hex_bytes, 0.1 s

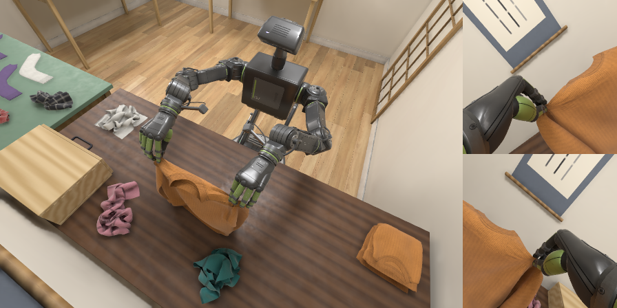R -202 549 350, -19 82 -54, -27 -57 -77, 0, tips 16 38 125, 22 51 126, 4 49 125, -13 47 121, -27 49 110. L 36 547 220, -36 82 -46, 51 58 64, 0, tips 16 -38 124, 22 -51 126, 6 -50 126, -12 -47 122, -28 -49 110. Base. Camera 886, 4 83 56, 100 -5 0

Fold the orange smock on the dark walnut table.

80F76B81E8327FF811FFF80080080080080080080080080080080080080080080080E89481E7C87F37F5FFF800800800800800800800800800800800800800800800800800800
